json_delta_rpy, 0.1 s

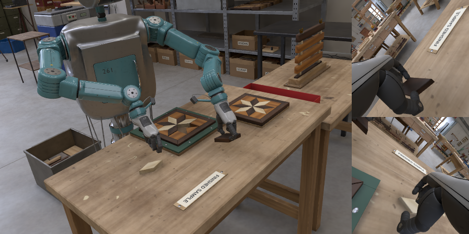R 538 -29 53, 0 3 -100, 100 2 0, 30, tips 16 16 107, 16 78 108, 6 44 74. L 645 227 59, 1 0 -100, -100 0 -1, 21, tips 17 -22 107, 17 -71 108, 6 -44 66. Base. Camera 1538 -382 687, -82 37 -43, 46 88 -12

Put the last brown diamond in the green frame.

{"right": {"position": {"x": 9.1, "y": -9.7, "z": -3.3}, "rotation": {"roll": -0.3, "pitch": 0.1, "yaw": -4.1}}, "left": {"position": {"x": -26.8, "y": -4.4, "z": 2.3}, "rotation": {"roll": -0.2, "pitch": 0.0, "yaw": -3.2}, "grip": 0.06}}
